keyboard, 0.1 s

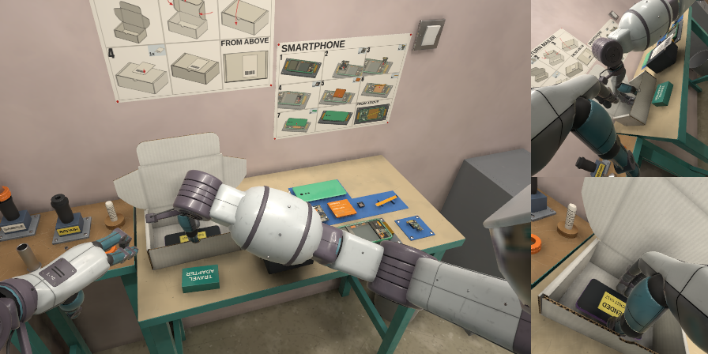R -179 678 630, 0 100 0, -30 0 96, 54, tips 21 20 153, 30 95 155, 6 95 154. L -300 561 402, -9 86 50, -56 37 -74, 119, tips 21 14 152, 30 -130 154, 6 -130 154. Base. Camera 712, 1 61 79, 100 -2 0

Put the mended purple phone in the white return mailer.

R> r8
